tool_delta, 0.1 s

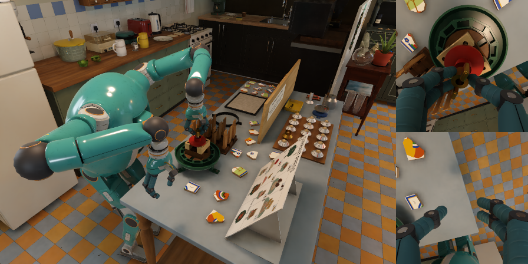R -113 619 571, 0 100 0, -71 0 -71, 45, tips 0 -32 145, 12 31 147, -12 31 147. L 3 614 899, 5 98 18, -93 11 -34, 15, tips 0 16 144, 12 -16 145, -12 -17 146. Base. Camera 803, 1 57 82, 100 -1 0

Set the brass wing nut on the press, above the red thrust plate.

R500500500500500500499t500501500i500500500m500500500 L500501500505503526485t500479490i500517493m500519492 B500500500
